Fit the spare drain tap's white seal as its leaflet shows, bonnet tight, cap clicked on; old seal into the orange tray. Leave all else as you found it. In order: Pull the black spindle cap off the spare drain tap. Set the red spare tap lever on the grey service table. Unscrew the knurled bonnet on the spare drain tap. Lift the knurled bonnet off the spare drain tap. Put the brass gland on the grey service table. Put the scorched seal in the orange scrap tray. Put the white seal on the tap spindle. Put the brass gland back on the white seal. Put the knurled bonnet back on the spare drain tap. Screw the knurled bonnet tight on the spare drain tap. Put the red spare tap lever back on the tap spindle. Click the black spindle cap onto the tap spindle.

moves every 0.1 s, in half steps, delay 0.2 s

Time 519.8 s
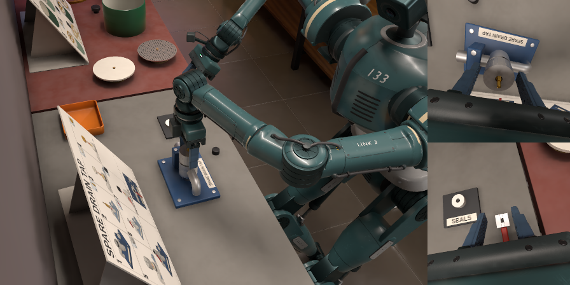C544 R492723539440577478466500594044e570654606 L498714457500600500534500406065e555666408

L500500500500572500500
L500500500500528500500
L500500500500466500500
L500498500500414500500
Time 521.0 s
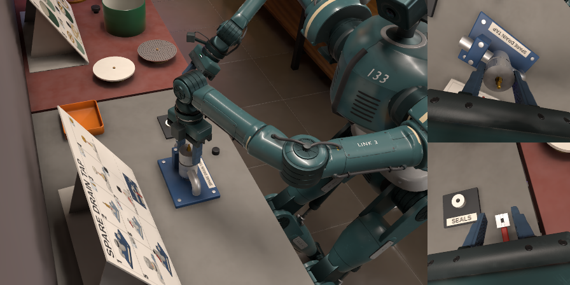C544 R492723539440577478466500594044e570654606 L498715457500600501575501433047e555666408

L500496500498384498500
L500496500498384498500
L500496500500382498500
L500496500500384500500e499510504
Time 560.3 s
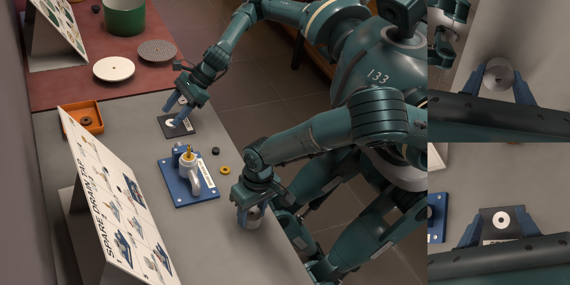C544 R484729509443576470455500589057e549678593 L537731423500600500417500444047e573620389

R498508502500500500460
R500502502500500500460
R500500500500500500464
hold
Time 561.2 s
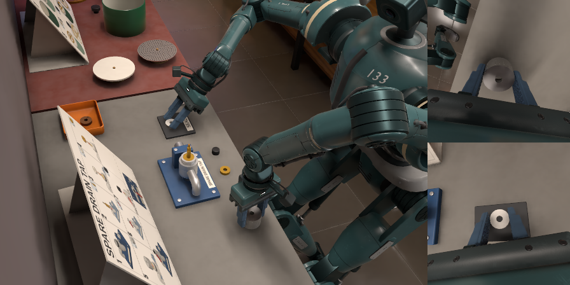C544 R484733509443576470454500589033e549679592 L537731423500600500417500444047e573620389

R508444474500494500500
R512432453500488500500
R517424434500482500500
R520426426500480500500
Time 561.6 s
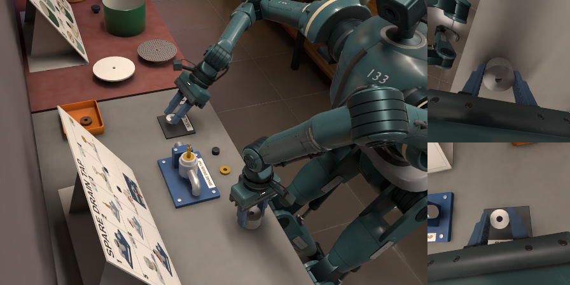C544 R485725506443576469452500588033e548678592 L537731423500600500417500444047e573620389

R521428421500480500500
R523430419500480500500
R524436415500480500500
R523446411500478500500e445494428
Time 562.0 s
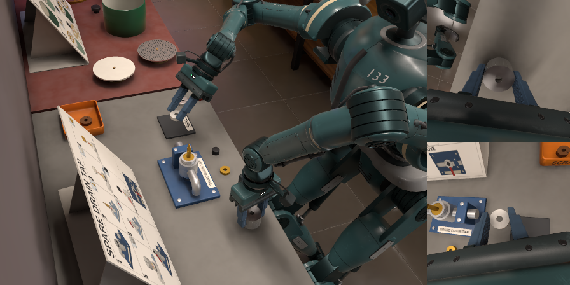C544 R489709490448576461440500580033e540679585 L537731423500600500417500444047e573620389

R524458405500478500500
R526470402500480500500
R527486408500482500500
R523502421498484500500
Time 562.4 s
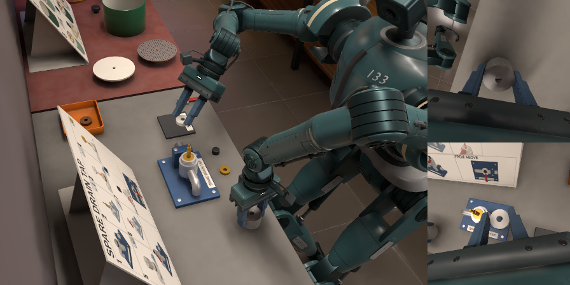C544 R494699471455577454429500570033e528678570 L537731423500600500417500444047e573621389

R514518449498490500500
R506528475
R503520491
hold
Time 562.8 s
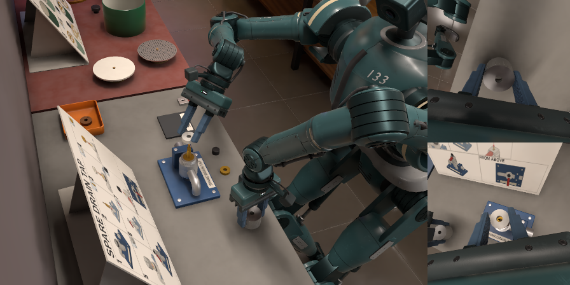C544 R498700457460577450422500563033e523681557 L537731423500600500417500444047e574620389

hold
hold
R500504502
R500508500
R500520500
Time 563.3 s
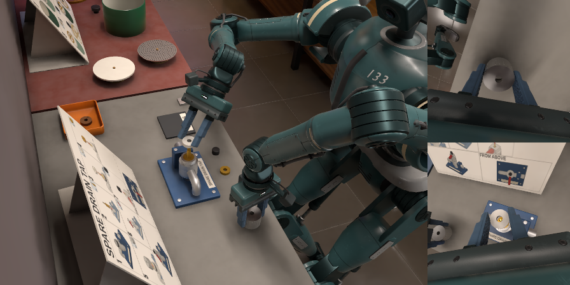C544 R498702457459576450422500563033e523682556 L537731423500600500417500444047e574620389

R500528500
R500522500
R500508500
hold
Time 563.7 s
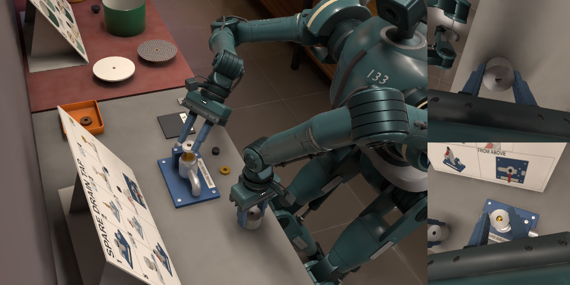C544 R498706457459576450422500563033e524684557 L537731423500600500417500444047e574621389

hold
R500514500
R500528500
R500534500
R500530500
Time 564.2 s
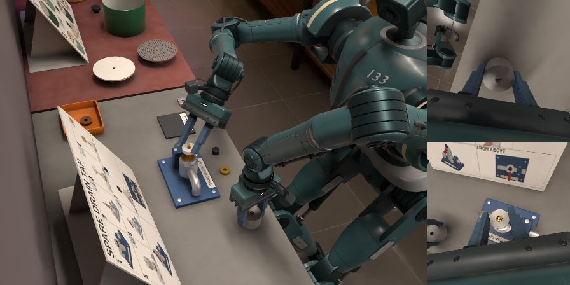C544 R498709457459576450423500563033e524685557 L537731423500600500417500444047e574620389

R500520500
R500510500
hold
R500504500500500500515
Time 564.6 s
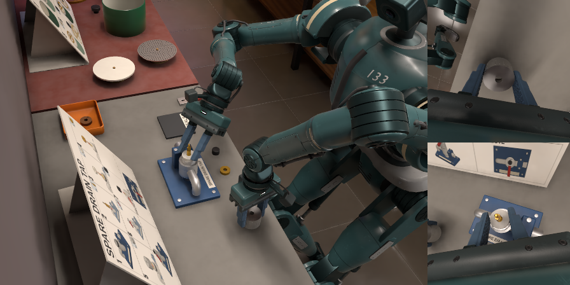C544 R498714457459576450423500563033e525688558 L537731423500600500417500444047e574620389

hold
hold
hold
R500496500
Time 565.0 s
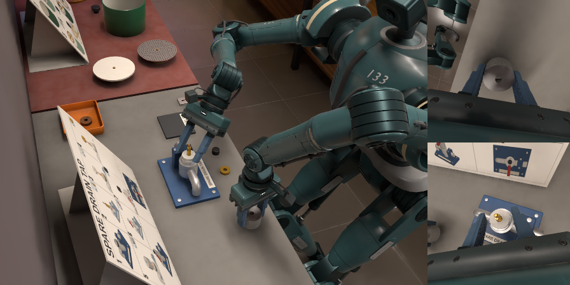C544 R498714457459576450423500563048e526688558 L537731423500600500417500444047e574621389

R500478502
R504454501
R517432505502498500500
R537428512502494500503
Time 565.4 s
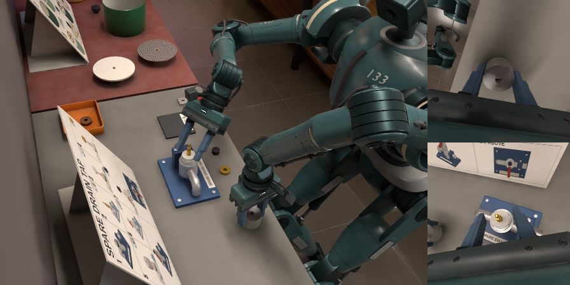C544 R498711457459576450423500563048e525687558 L537731423500600500417500444047e574621389

R567460523500488500500e502474526
R591508531500484500500
R588554530502480500500
R571584522502478498500
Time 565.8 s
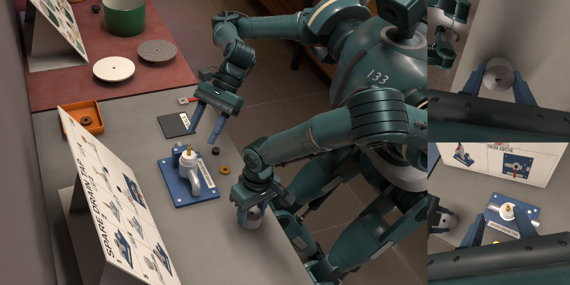C544 R509701460462576448419500559051e524681559 L537731423500600500417500444047e573620389

R549602516502480498500
R534602510500484500500
R519582505500488500500
R509560505
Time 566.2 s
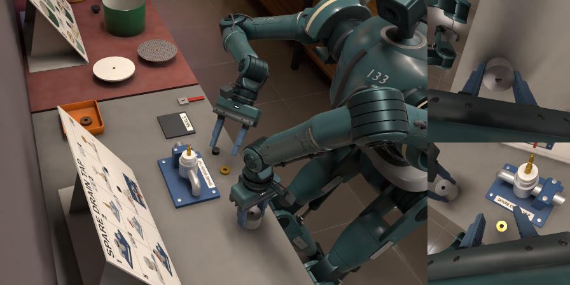C544 R521715464469577444412500548051e531687569 L537731423500600500417500444047e573620389

R502530502
hold
hold
hold
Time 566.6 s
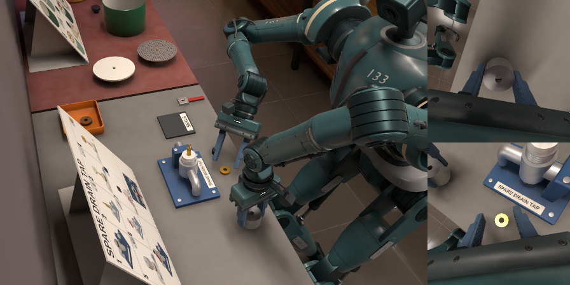C544 R524729465472577443410500543051e535692572 L537731423500600500417500444047e573620389

hold
R498512500
R498526500
R498532500
R500528500500500500460
R500520500500500500460
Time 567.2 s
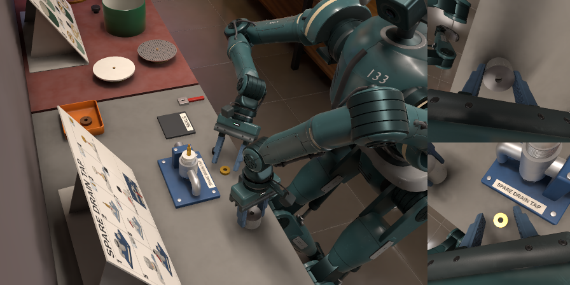C544 R523732465472577443410500543051e536693572 L537731423500600500417500444047e573620389

R502510500500500500460
R500504500500500500462
hold
hold
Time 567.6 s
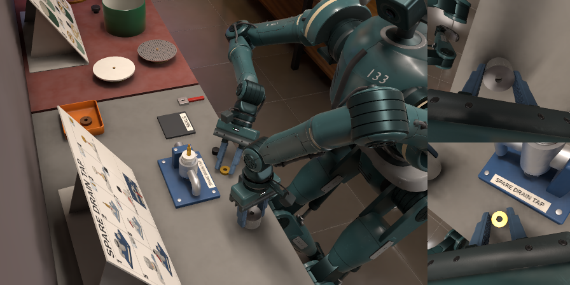C544 R524735465472577443410500543028e537695572 L537731423500600500417500444047e573620389

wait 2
R500498500
R500480500e490484500
R498454500
R494422499500504500500
R489400496500510500500
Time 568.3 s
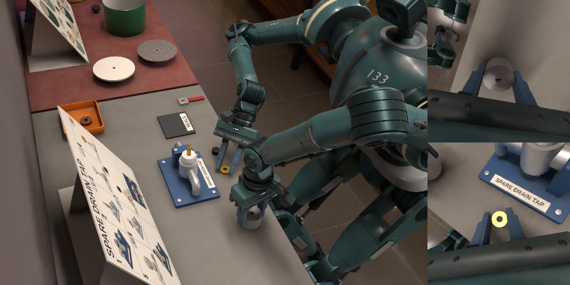C544 R523734465472577443410500543027e536694572 L537731423500600500417500444047e573620389

R480390491500514500500
R470390489500516500500
R448402482500518500500
R427418476500520500500
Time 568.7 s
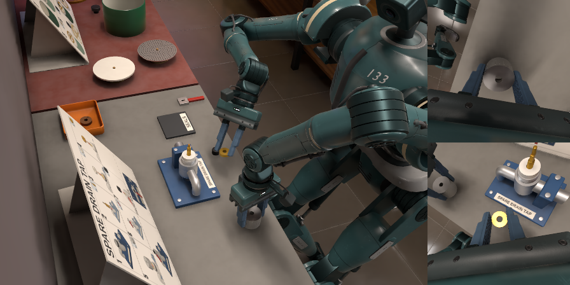C544 R522718465470577444412500547027e531688568 L537731423500600500417500444047e573620389

R414452470500518500500e472472454
R414482470500514500500
R437512478500508500500
R468528489498504502500
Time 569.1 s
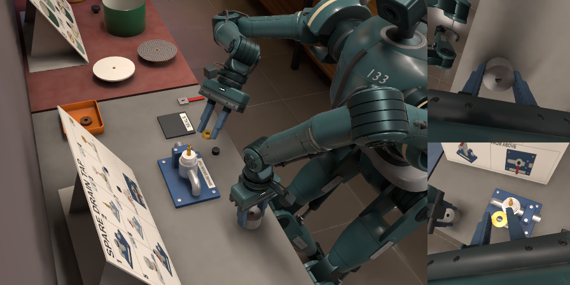C544 R507698460462577449420500560027e523680559 L537731423500600500417500444047e573620389

R489524498498502502500
R496510501
R500502500
hold
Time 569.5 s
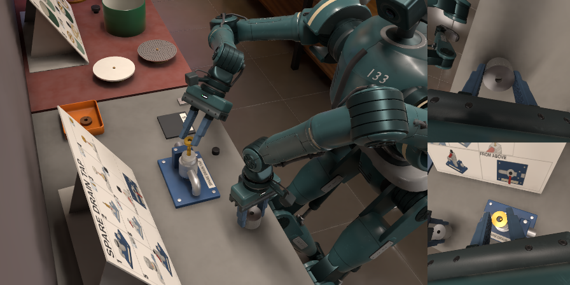C544 R499702457460577450422500563027e523682556 L537731423500600500417500444047e573620389

hold
R500504500
R498510500
R498522500
R498528500
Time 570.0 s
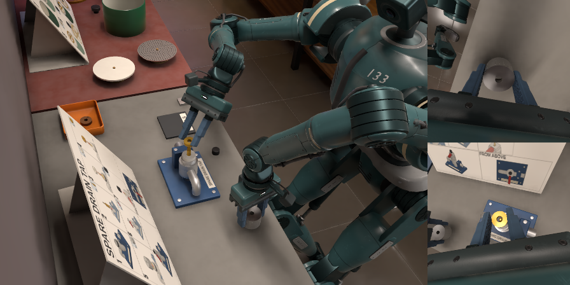C544 R498702457460577450422500563027e523682556 L537731423500600500417500444047e573620389

R500522500
R500508500
hold
hold
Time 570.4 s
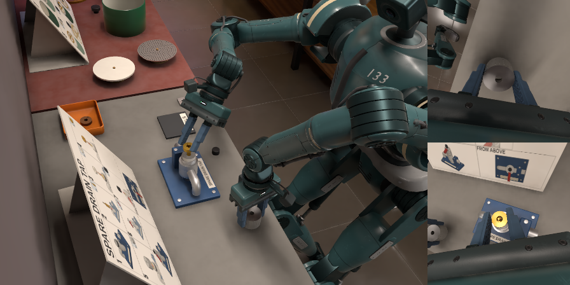C544 R498707457460577450422500563027e524684556 L537731423500600500417500444047e573620389

hold
R500518500
R500532500
R500530500
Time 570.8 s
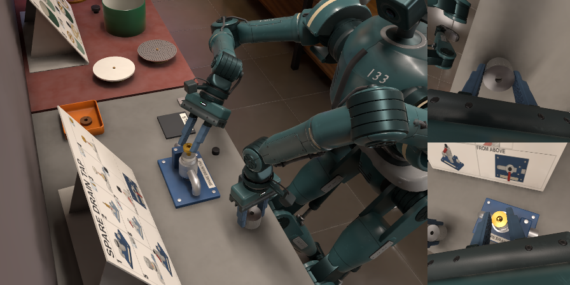C544 R498707457460577450422500563027e524684556 L537731423500600500417500444047e573620389

R500514500
R500504500
R500504500502500500515
hold
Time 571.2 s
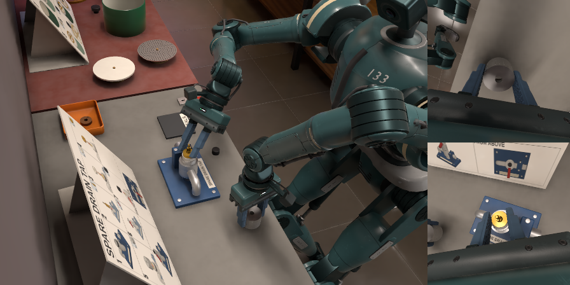C544 R498712457460577450422500563027e525686557 L537731423500600500417500444047e573620389

hold
hold
R500496500 L500496500
R500480500 L491482508
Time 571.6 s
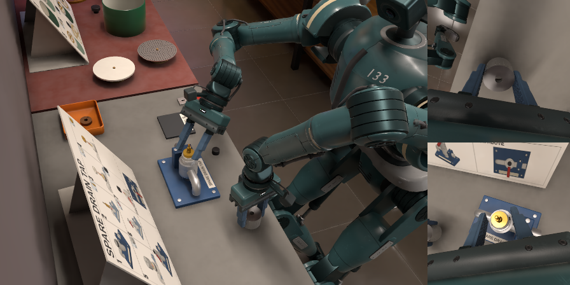C544 R498712457460577451422500563042e525686557 L537731423500600500417500444047e573620389

R503460504 L481462517
R507442519500504500500 L467436530
R511438543500508500503 L456420538
R518458572500512500500 L450410543
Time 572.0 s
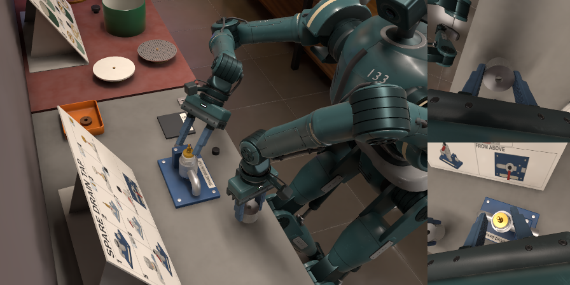C544 R499707457460577451422500563042e524685556 L534726426500600500417500444047e574619390

R522486596500518500503 L447408547
R518510608500520498500 L440414553
R509520610500520500500e562480605 L433426558
R498528610500520500500e573472605 L424446568
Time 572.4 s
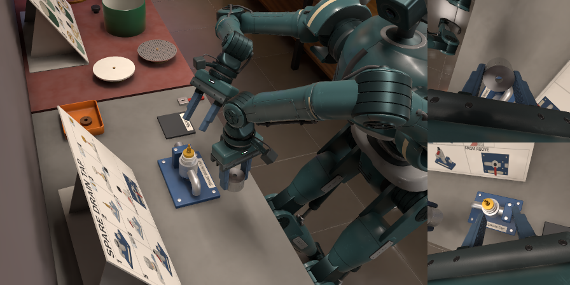C544 R502700473455577455429500571046e527680567 L524707435500600500418500443047e575615394

R492534609500520500503e579466594 L419464573
R483540604500520500500 L419484573
R479544601500520500500 L422498568
R474546600500520500500 L447516547
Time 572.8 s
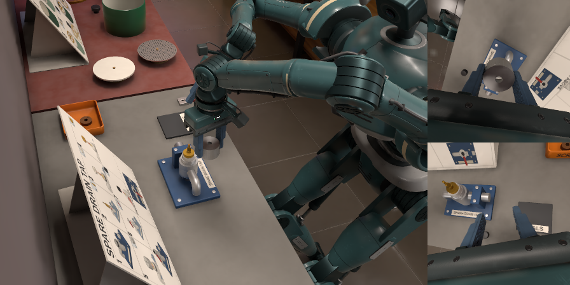C544 R502706496449577462440500580049e542675588 L508697449501600500417501444047e568618407

R474546600500520500503 L471528523
R475546602500520500500 L489522504
R477546601500520500500 L496508501
R476544597500518500500
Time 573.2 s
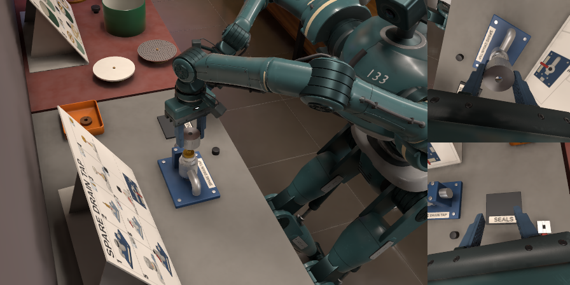C544 R497716517444577470453500588052e558666600 L499701457501600500418501443047e561627419

R479542589500516500500
R484540562500512500500
R492536534500508500500
R496522513
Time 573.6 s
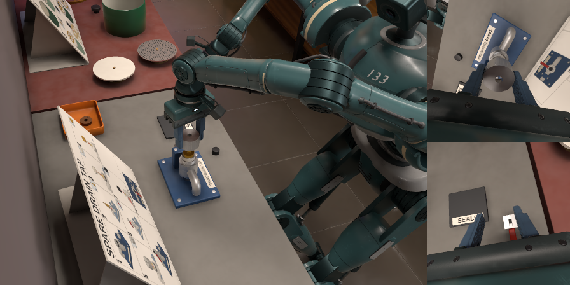C544 R492725536440577477464500593052e568657605 L499701457500600500418500443047e560628419

R501508504
hold
hold
L500516502
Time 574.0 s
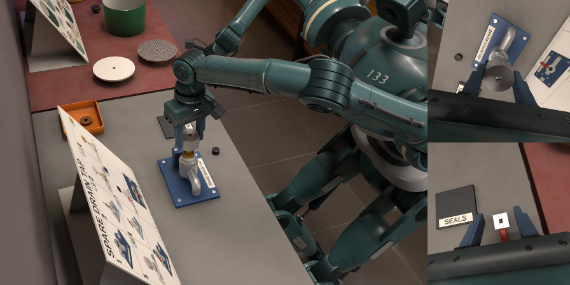C544 R491729539440577478466500594052e568656605 L499701457500600500418500443047e560628419

L498534502
L498544502
L498536500
L500522502
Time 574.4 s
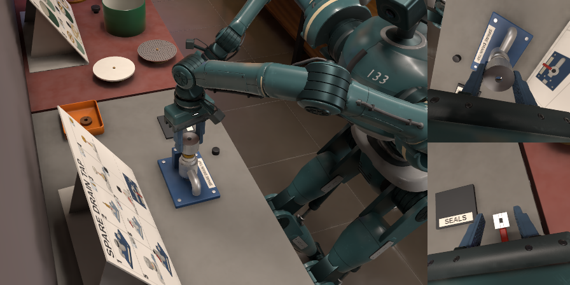C544 R492729539440577478466500594052e568656605 L498706458500600500418500443047e559630419

hold
L502500500
hold
hold
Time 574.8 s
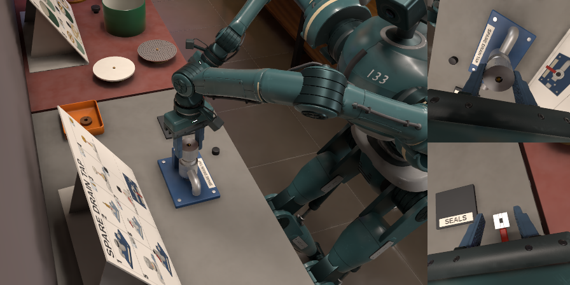C544 R492729539440577478466500594052e568656605 L498710458500600500418500443047e558632420

hold
L500500500
L500506500
L502512500
L502510500
hold
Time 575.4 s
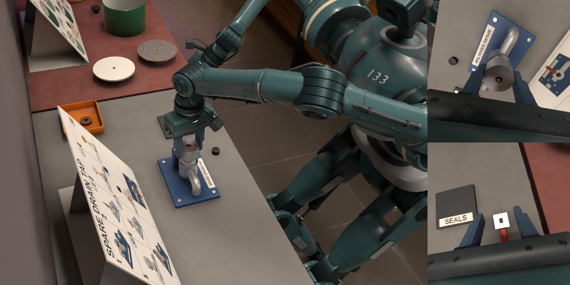C544 R492729539440577478466500594052e568656605 L498710458500600500418500443047e558632419

hold
L500498500
L500500500
L500506502
L500512502500508500500
L500508500500546500500e495520483
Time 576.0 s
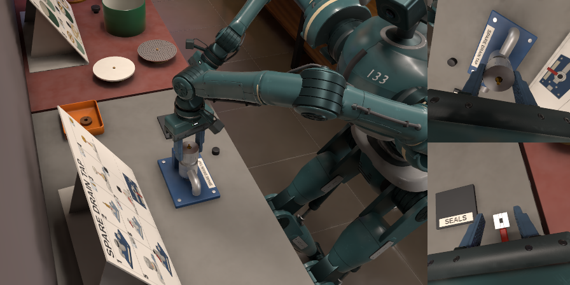C544 R492729539440577478466500594052e568656605 L499712458500600500418500443047e558633419

L500508500500588500500
L502508502502610498500
L502504500502614498500
L502502500502614498500
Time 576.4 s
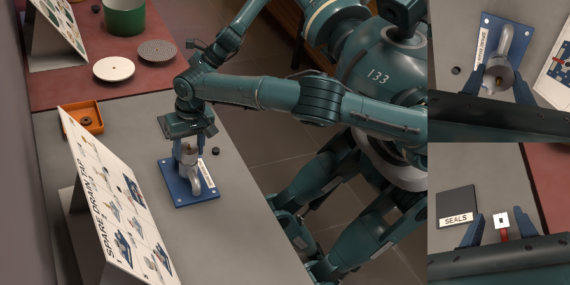C544 R491729539440577478466500594052e568656605 L498713458500600500404500471048e557636417

L502502500502614498500
L502502500502614498500
L502502500502614498500
L502502500500614498500
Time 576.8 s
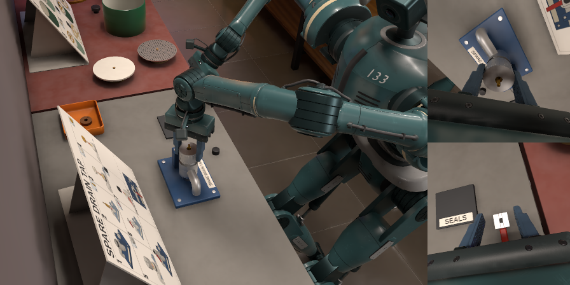C544 R492729539440577478466500594052e568656605 L498713458499600500413499550047e557639414

L500502500500612498500
L500502500502612500500
L500502502502614500500
L500502502502612500500
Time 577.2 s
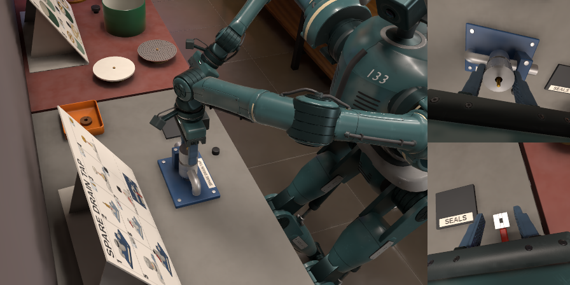C544 R492729539440577478466500594052e568656605 L498713458500600500477500597047e556643412

L500502502502612500500e499508496
L500502502502614498500
L500502502502614498500
L500502502502614498500
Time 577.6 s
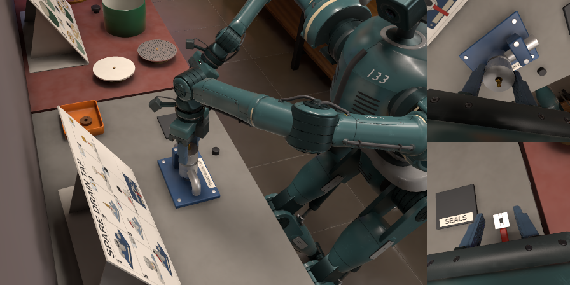C544 R492729539440577478466500594052e568656605 L498713458500600499546501589047e556645411

L500502502504614497500
L500502502504614497500
L502500502502614498500
L502500502502612498500
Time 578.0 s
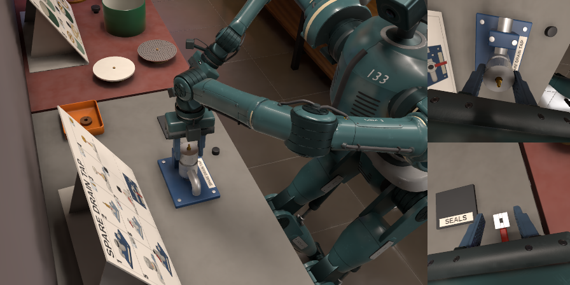C544 R492728539440577478466500594052e568656605 L498713458499600499598501518047e555648410

L502500502502612498500
L502500502502614498500
L502500502502614498500e497502505
L502500502500614498500
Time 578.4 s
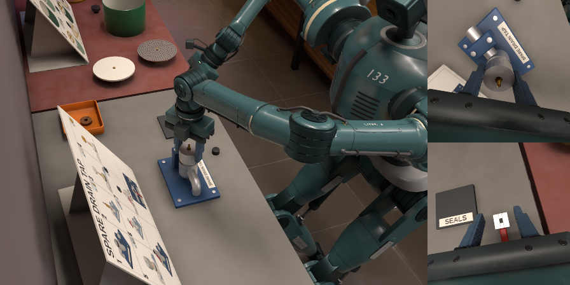C544 R491729539440577478466500594052e568656605 L498713458499600500580501440047e555650409

L502500502500614498500
L502500502500612498500
R500500500 L502500502500608498500
L502500502500568498500
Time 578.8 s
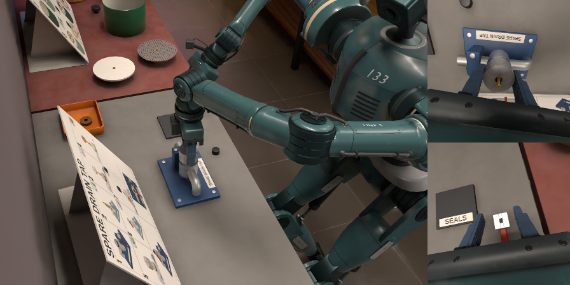C544 R491729539440577478466500594052e568656605 L498714458499600500512500401047e555651409

hold
L502500502500504500500
hold
hold
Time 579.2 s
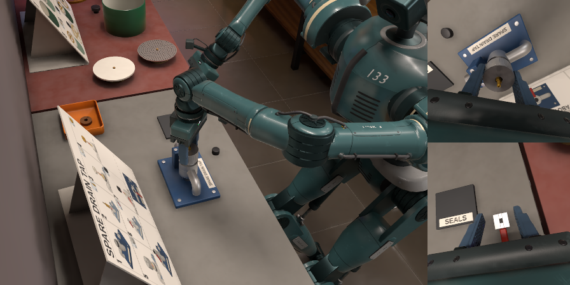C544 R491729539440577478466500594052e568656605 L498714458500600500462500408047e555652409

L502502502500488500518
L502502502500472500500
L502500502500438500500
L498498500500408500500
